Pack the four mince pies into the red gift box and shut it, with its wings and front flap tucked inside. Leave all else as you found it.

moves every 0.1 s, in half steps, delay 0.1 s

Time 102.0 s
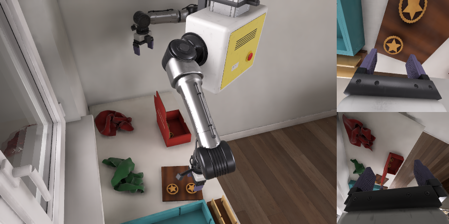C541 R462668573500600500567500574094e535629609 L529759414489599497471500596071e533648365

hold
hold
L500518500
L500536500
L501544502
L503544501
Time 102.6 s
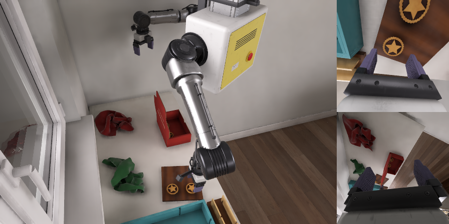C541 R462668573500600500567500574094e535629609 L529762414489599497471500596071e534651367

L502542499
L500534500499500498497
L500520500499500498496
L500510500
hold
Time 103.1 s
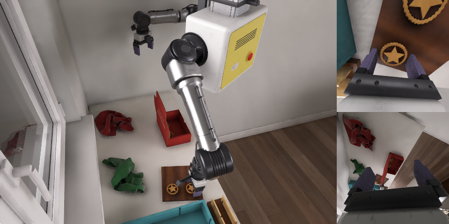C541 R462668574500600500567500574094e535629609 L529772414490599497471500596071e535658371

L500500500500500500497
hold
L500500500500500500497
hold
L500500500500500500497
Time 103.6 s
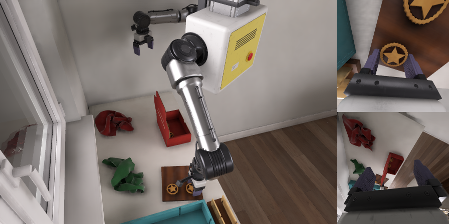C541 R462668573500600500567500574094e535629609 L530773414490599497471500596061e535658372

hold
L500500500500500500497
hold
L500500500500500500497
hold
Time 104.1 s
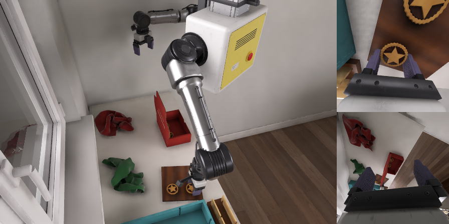C541 R462668573500600500567500574094e535629609 L530773414490599497471500596055e535658372

hold
L500500500500500500497
hold
hold
hold
hold
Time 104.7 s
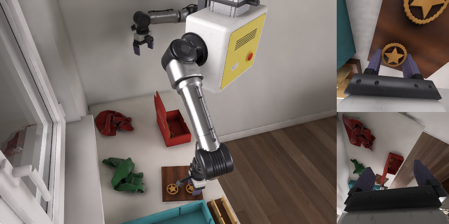C541 R462668573500600500567500574094e535629609 L530773414490599497471500596051e535658372

L500486500e492490491
hold
L499494498
hold
L500500500
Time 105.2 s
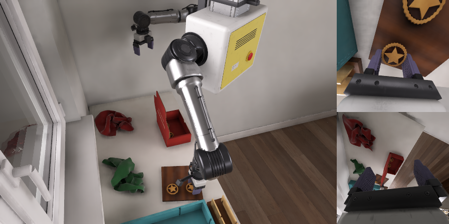C541 R462668573500600500567500574094e535629609 L529771414490599497471500596051e534657370

hold
hold
L500482500
L500456500
L499434503
L498422511e487454470
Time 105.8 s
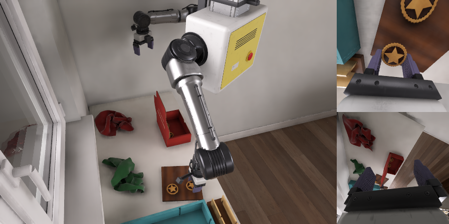C541 R462668573500600500567500574094e535629609 L529764414490599497471500596051e534654368

L495434535e461482478
L490454567e443524497
L485476592e445558518
L483492600e473568535
L485500599e503570548
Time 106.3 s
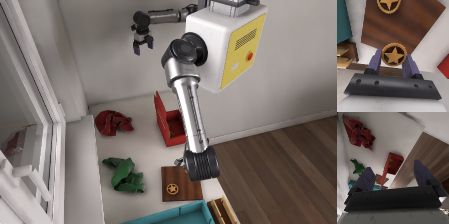C541 R462668574500600500567500574094e535629609 L527751430490599497471500596051e524654366

L487500603e516568557
L485500604e518568563
L484500602e517566568
L484500602
L483500600e526558579
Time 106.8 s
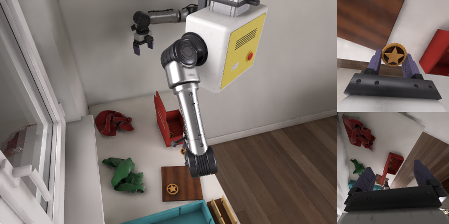C541 R462668573500600500567500574094e535629609 L523751458490599496471500596051e527673382

L484500602e527554583
L486500601e516552585
L483500600e506548588
L483500600e501544591
L486498601e497538593
